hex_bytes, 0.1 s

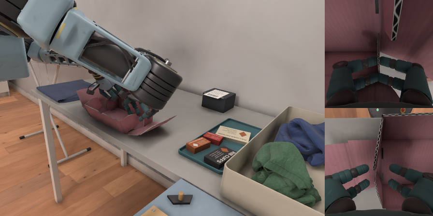R -67 361 771, 0 100 0, -75 0 66, 36, tips 19 -25 110, 19 27 112, -19 27 112, -19 -27 112. L -191 354 959, 33 86 38, -75 0 66, 0, tips 19 6 109, 19 -7 109, -19 -5 107, -19 5 105. Base. Camera 404, 2 38 93, 100 -5 0

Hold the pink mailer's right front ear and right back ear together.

7FF81B815800800800D308008008008007DE7FE8007DB8008008217FE800800800800800800FFF800800800800800800800800800800800800800800800
